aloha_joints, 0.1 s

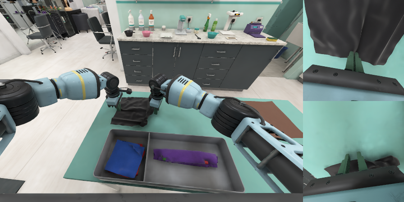R joints 95 5 -79 57 -110 87 161, 592 -31 837, 1 1 -100, -94 34 -1, 22. L joints 111 25 -110 65 97 -70 -57, 611 201 834, 0 -1 -100, -99 12 0, 2. Torso joints 434. Base. Head 0 46. Camera 179 0 1346, 70 0 -72, 0 -100 0
[1.934, 0.428, -1.919, 1.133, 1.701, -1.215, -1.002, 0.02, 1.663, 0.088, -1.386, 0.995, -1.924, 1.514, 2.806, 0.20, 0.434, 0.000, 0.000, 0.000, -0.001, 0.801]

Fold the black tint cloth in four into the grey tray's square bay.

[1.928, 0.427, -1.920, 1.128, 1.702, -1.211, -1.005, 0.03, 1.682, 0.058, -1.382, 0.961, -1.917, 1.524, 2.783, 0.17, 0.434, 0.000, 0.000, 0.000, -0.001, 0.801]
